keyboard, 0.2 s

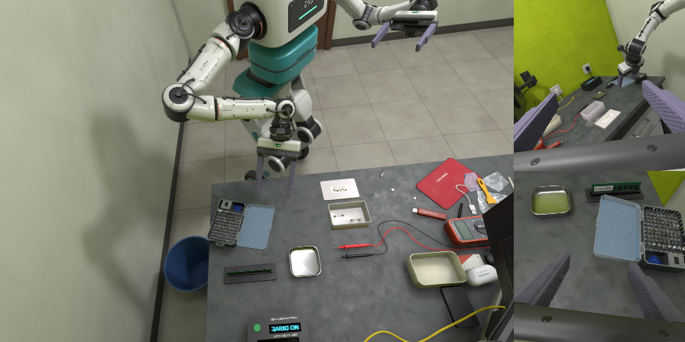R -17 771 449, -16 74 -65, -97 0 24, 88. L 403 543 842, -61 7 -79, -77 22 61, 128. Camera 861, -8 82 56, 100 9 0

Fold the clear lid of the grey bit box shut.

R> a2 f27 s6 x40
